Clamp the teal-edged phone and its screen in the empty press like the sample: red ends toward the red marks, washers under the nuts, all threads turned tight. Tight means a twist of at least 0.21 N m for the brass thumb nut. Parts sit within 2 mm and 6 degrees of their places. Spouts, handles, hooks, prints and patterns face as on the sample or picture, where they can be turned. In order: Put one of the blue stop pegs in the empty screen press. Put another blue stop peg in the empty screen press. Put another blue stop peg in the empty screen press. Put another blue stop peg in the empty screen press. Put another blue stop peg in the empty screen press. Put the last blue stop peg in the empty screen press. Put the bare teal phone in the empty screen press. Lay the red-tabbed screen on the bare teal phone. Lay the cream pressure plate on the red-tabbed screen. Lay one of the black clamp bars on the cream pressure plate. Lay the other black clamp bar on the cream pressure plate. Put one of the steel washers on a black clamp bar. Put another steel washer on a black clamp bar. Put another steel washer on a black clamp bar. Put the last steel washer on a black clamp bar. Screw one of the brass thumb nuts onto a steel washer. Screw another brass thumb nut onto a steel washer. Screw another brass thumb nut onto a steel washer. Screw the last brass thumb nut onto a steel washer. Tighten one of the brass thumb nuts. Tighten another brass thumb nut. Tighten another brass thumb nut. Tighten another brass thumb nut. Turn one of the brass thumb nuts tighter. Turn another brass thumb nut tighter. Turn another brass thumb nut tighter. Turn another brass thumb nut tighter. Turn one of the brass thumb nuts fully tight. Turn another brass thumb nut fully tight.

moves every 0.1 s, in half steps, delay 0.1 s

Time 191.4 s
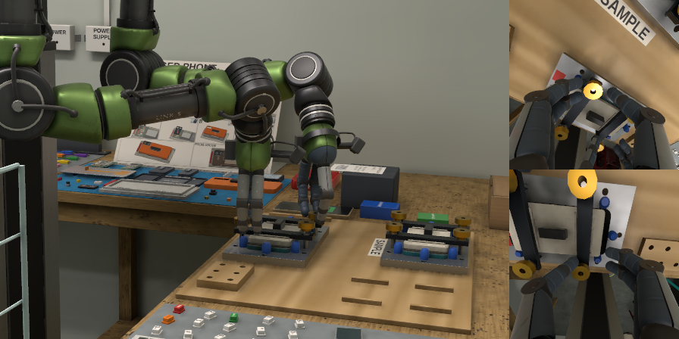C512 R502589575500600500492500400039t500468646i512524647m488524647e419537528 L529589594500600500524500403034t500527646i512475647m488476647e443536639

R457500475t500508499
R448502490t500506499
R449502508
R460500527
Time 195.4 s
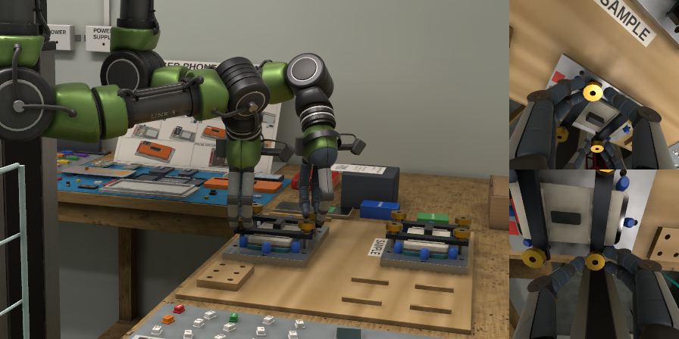C512 R498590582500600500492500400026t500479646i512521647m488521647e418537527 L530590595500600500524500403023t500520646i512479647m488480647e444536639

Rt500505500i500495500m500495500 Li500503500m500502500
Rt500501500i500498500m500498500 Lt500495498i500504499m500505498
Rt500505498i500497499m500496499 Lt500489495i500506497m500508496
Rt500510495i500493497m500493497 Lt500486494i500509496m500511496
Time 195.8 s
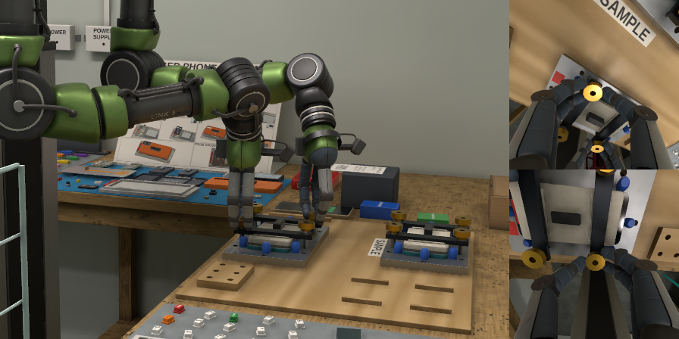C512 R498590582500600500492500400021t500481646i512518647m488518647e418537527 L530590595500600500524500403019t500518646i512482647m488482647e444536639

R498500500500504500500t500514494i500491496m500490496 L498498500500506500500
R498498500500520500500t500513495 L498498500500530500500
R498498500500536500500t500513495i500491497 L498498500500560500500t500489496i500506498m500509497
R498498500500550500500m500490497 L498498500500580500500t500488496i500507498
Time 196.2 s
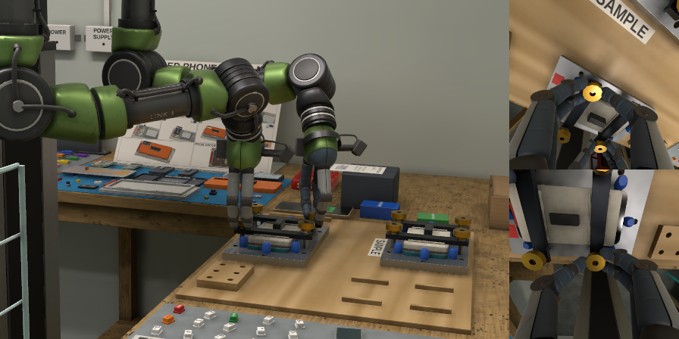C512 R498590582500600500486500401018t500482645i512517646m488517646e418537527 L530590594500600500515500401017t500517645i512483646m488483646e444536638

R498498500500556500500t500511496i500493498m500492497 L498498500500590500500i500508498m500510497
R498498500500558500500t500512496i500492498m500491497 L498498500500592500500t500487495
R498498500500554500500t500511496i500493498m500492497 L498498500500590500500i500508497
R498498500500538500500t500512496i500492498m500491497 L498496500500564500500
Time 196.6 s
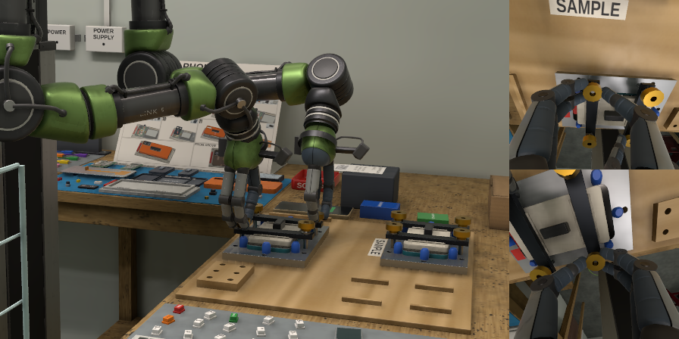C512 R498590582500600500456500410018t500483645i512517646m488517646e415536525 L529590594500600500465500406017t500517645i512483646m488483647e452537636

Ri500491497m500490497
R498498500502508498500
Rt500508497i500494498m500493498 L498498500500504500500
Lt500491497i500505498m500507497
